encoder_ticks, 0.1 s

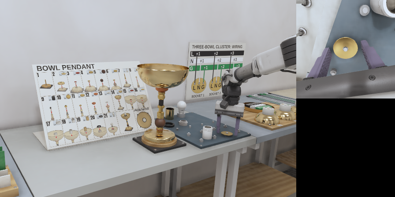R joints -102 95 113 127 100 68 -153, 515 240 19, 1 -1 -100, 80 60 0, 60. Torso joints 650. Base. Camera -248 1183 425, 80 -56 -23, -57 -82 4
888,3127,3330,3495,3183,2826,311,60,650,0,0,2048

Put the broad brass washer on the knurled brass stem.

888,3127,3330,3495,3183,2826,311,40,650,0,0,2048
